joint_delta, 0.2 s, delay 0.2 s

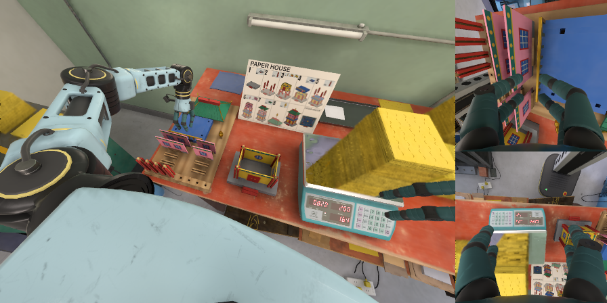R joints 149 83 -120 137 -64 105 133, 302 -281 1196, 0 0 -100, -21 98 0, 112, tips 19 -66 131, 19 66 131, -19 66 131, -19 -66 131. L joints 77 54 -101 63 -79 90 17, 446 406 922, -40 -7 -92, 91 14 -40, 24, tips 19 20 131, 19 -20 131, -19 -20 131, -19 20 131. Torso joints 797. Base. Head 25 60. Camera 114 29 1480, 45 21 -87, 43 -91 0

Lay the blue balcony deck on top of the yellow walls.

Rt500500500i500500500m500500500r500500500 L459458498408502474449501t500500500i500499500m500499499r500501500 B500500500
